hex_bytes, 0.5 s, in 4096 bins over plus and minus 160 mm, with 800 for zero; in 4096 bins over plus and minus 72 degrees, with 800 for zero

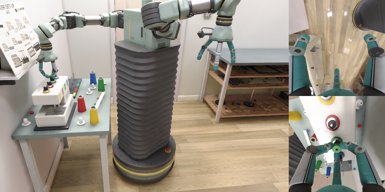R -510 445 1078, 0 100 -1, -84 0 55, 19, tips 0 -17 147, 15 8 146, -15 9 146. L 311 259 836, 0 100 0, -67 0 74, 142, tips 0 82 147, 71 -41 147, -71 -41 147. Base. Camera 698, 2 46 89, 100 -3 0

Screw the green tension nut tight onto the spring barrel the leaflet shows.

8027F98068057FF4D5D3880072B8538E388686D730894863800800800800800800000800800800800800800800800800800800800
